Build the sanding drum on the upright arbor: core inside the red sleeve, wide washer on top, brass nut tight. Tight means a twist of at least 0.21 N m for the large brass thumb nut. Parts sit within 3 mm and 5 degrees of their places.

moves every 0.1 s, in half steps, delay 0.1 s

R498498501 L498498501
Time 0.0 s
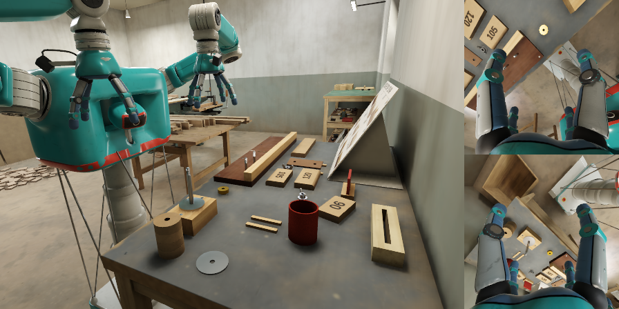C517 R435514384501600500543500590126t500427623i572500623m500572623r428500623e380473338 L483514438500600500457500410126t500573623i573500623m500427623r427500623e496473509

B505500502
B518500505
B533500511
B542501515
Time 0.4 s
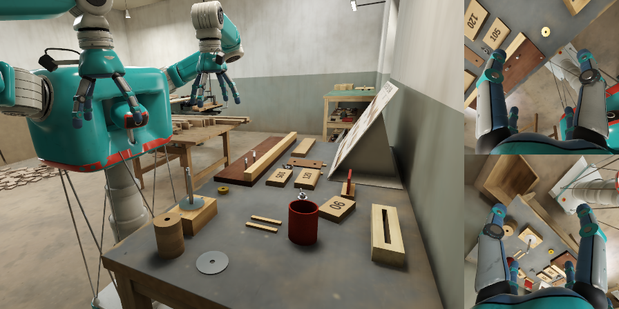C517 R442514382501600499542500591126t500427623i572500623m500572623r428500623e389473334 L490513436500600499458500409126t500573623i573500623m500427623r427500623e503473506

B545501517
B541501513
B530502506
hold
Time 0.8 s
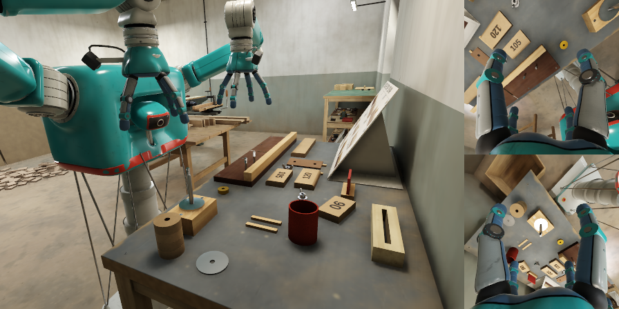C517 R463514377500600500538500593126t500427623i572500623m500572623r428500623e411473327 L508514433500600500462499407126t500573623i573500623m500427623r427500623e516473505

hold
hold
hold
hold
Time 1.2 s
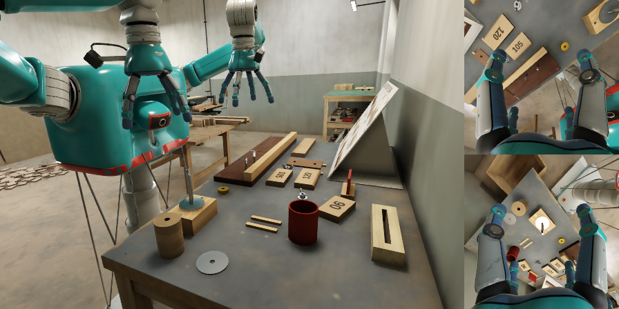C517 R463514376501600500538500592126t500427623i572500623m500572623r428500623e411473327 L508514432500600499462499408126t500573623i573500623m500427623r427500623e517473504

hold
hold
hold
hold
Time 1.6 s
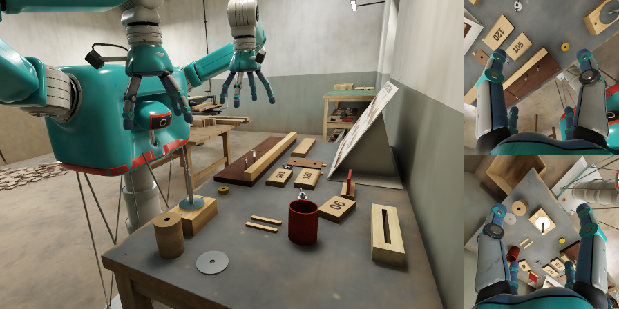C517 R462514376501600500538500592126t500427623i572500623m500572623r428500623e410473327 L508514432500600499461499408126t500573623i573500623m500427623r427500623e517473503

hold
R499510493502490499500t500504500i496500500m500496500r504500500 L503494513 B500500500
R501526482502480496500t500512500i488500500m500488500r512500500 L509490528
R505546464504464492500 L520488548
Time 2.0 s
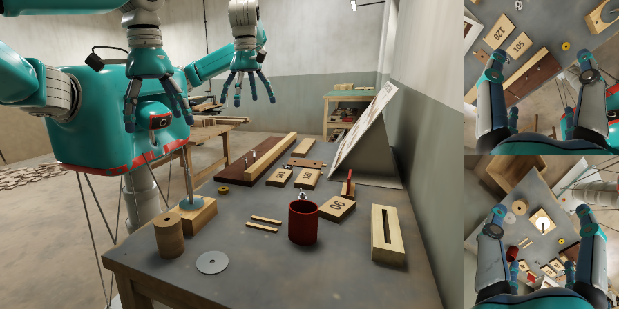C517 R463517374502600501531499595122t500432624i568500624m500568624r432500624e409475326 L509513435500600499462499408126t500573623i573500623m500427623r427500623e518473506

R507564451505452491500t500510499i490500499m500490499r510500499 L525486564
R508574445508444491500t500507499i490500499m500490499r510500499 L530482578
R508576445510438490500t500506500i489500500m500489500r511500500 L535480584
R507576451510440490500t500505500i488500500m500488500r512500500 L535480584
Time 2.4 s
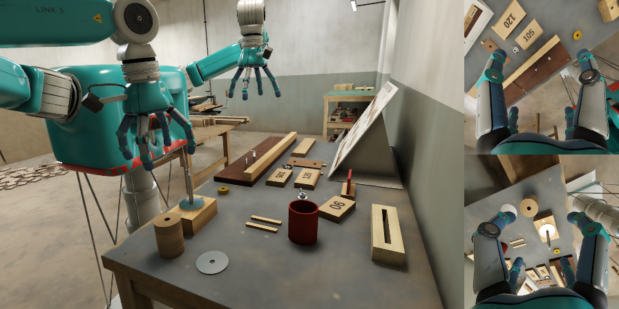C517 R465533363506599509491492599097t500444623i554500623m500554623r446500623e399484322 L516510451500600499461499408126t500573623i573500623m500427623r427500623e520473522

R506574459509446493500t500506500i488500500m500488500r512500500 L534480585
R504558476506460495500t500507500i495500500m500495500r505500500 L535480587e493496579
R501540492505474496500t500508500i495500500m500495500r505500500 L536482586503500500500e483482579
R499518498t500508500 L533482581e479480570
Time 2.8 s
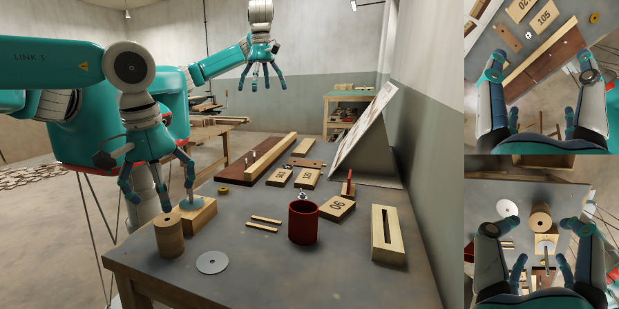C517 R466547357506598516460487591080t500451623i545500623m500545623r455500623e396489321 L525507470500600500461500408126t500573623i573500623m500427623r427500623e518471540

Rt500504500i487500498m500487498r513500498 L527482570
Rt500500501i499500500m500499500r501500500 L521486552
Rt500505500i494500500m500494500r506500500 L514490535
R498498501t500502500i505500501m500505501r495500501 L505494516
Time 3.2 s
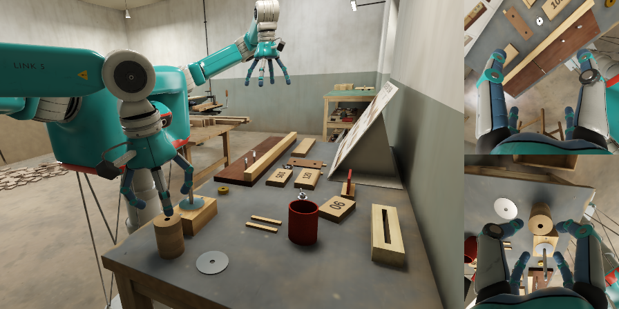C517 R466547357506598517459487591070t500455624i539500623m500539623r461500623e396489321 L529504481500600500461500408126t500573623i573500623m500427623r427500623e515471550

L501496504
hold
hold
hold
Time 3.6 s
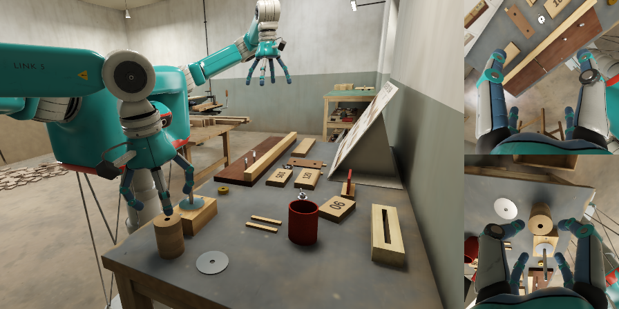C517 R466547357506598516459488591072t500457623i542500623m500542623r458500623e396489321 L530504482500600500461500408126t500573623i573500623m500427623r427500623e515471550

hold
R498496501 L496496501
R498494501
R498494501500498500500
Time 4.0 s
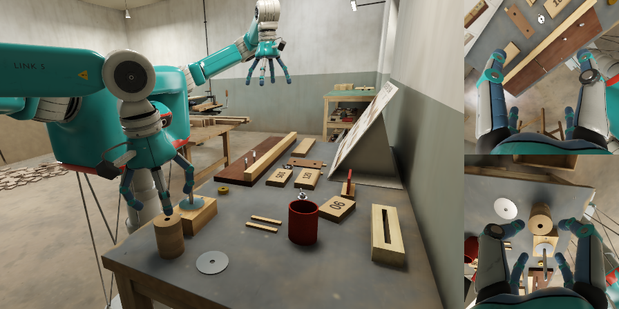C517 R466547357506598516459487591072t500457623i542500623m500542623r458500623e396489321 L530504482500600500461500408126t500573623i573500623m500427623r427500623e515471550

L498496501
hold
hold
R499510498t500501500i498500500m500498500r502500500
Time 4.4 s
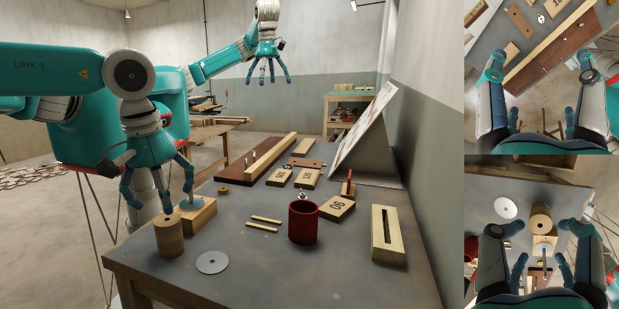C517 R466547357506598517459487590072t500457623i542500623m500542623r458500623e396489321 L530504482500600500461500408126t500573623i573500623m500427623r427500623e515470550

R499524498t500510499i486500498m500486498r514500498
R500536497t500503500i497500500m500497500r503500500e504508499
R500546497t500509499i488500498m500488498r512500498
R499548498t500499501i503500501m500503501r497500501
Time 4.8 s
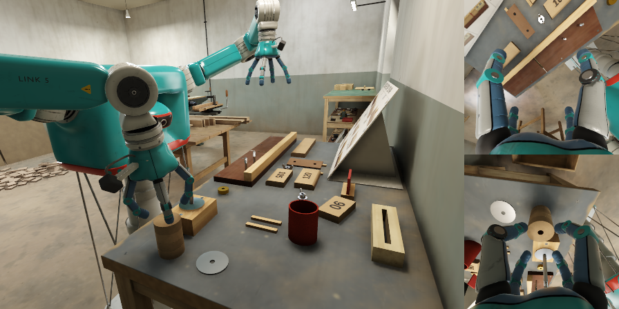C517 R467555356506598517459487590059t500463623i535500623m500535623r465500623e397492321 L530504482500600500461500408126t500573623i573500623m500427623r427500623e515471550

R497548500t500499500
R497540500
R498526501i503500500m500503500r497500500
R498512501
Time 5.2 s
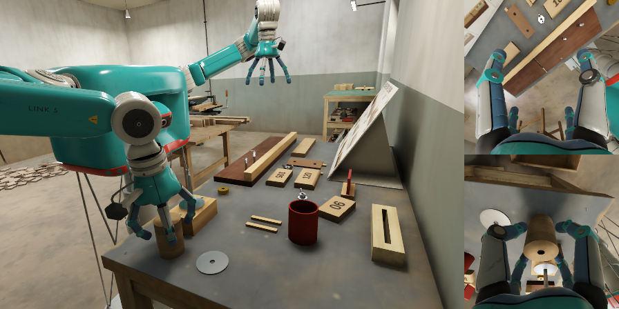C517 R466564356506598517459487590062t500462623i537500623m500537623r463500623e398495320 L530504482500600500461500408126t500573623i573500623m500427623r427500623e515471550

hold
hold
hold
Rt500505500i495500500m500495500r505500500
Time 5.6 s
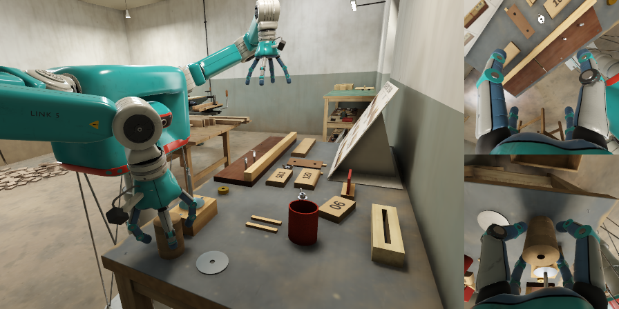C517 R466565356506598516459487590063t500462623i538500623m500538623r462500623e398496320 L530504482500600500461500408126t500573623i573500623m500427623r427500623e515471550

R500496500500502500500
Ri495500500m500495500r505500500
R500498500t500505500i495500500m500495500r505500500
Rt500505500i495500500m500495500r505500500
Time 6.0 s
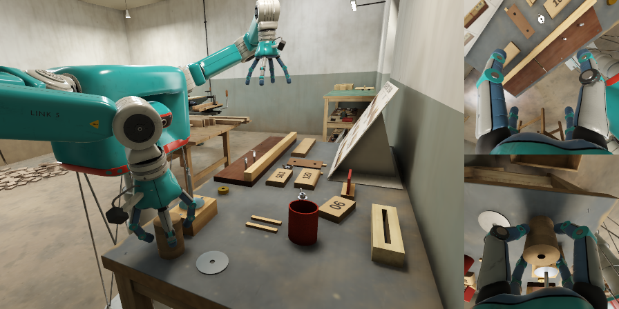C517 R467564356506598516459487591054t500467623i534500623m500534623r466500623e398496320 L530504482500600500461500408126t500573623i573500623m500427623r427500623e515471550

R499498498500502500500i495500500m500495500r505500500
Rt500505500i495500500m500495500r505500500
Rt500501500i499500500m500499500r501500500
R498498501t500505499i493500498m500492498r507500498
R498496501t500509497i486500495m500486495r514500495
